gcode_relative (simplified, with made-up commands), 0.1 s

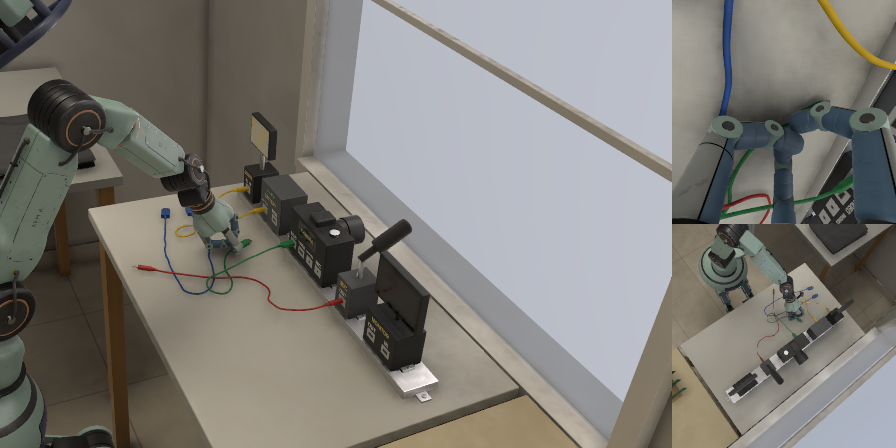R 494 200 6, 48 6 -87, 86 -23 46, 9, tips 0 9 120, 13 6 131, -13 7 131. Base. Camera 25 -1316 1071, 37 77 -53, 92 -38 10

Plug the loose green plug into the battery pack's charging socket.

G91 G1 X0.2 Y-1.1 Z8.2 A-1.2 B1.0 C3.3 S26.5
M100 (thumb) 0.0 -2.0 1.4
M100 (index) -2.6 -1.2 -0.8
M100 (middle) 2.0 -2.4 -0.9
